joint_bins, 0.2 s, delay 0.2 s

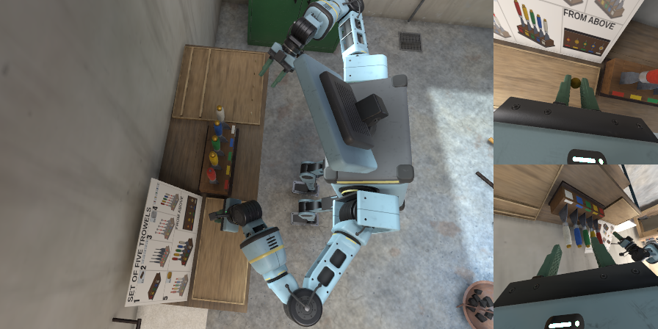R joints 98 88 -48 140 104 -57 7, 393 -241 308, 50 57 -65, -75 66 0, 56. L joints 123 63 -97 123 -113 74 64, 521 287 174, 50 0 -87, 0 -100 0, 19. Torso joints 424. Base. Camera 425 428 1282, 1 -31 -95, -99 -11 2

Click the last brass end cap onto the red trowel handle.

128 128 128 128 128 128 128 131 138 107 135 122 141 141 139 0 128 128 128 128
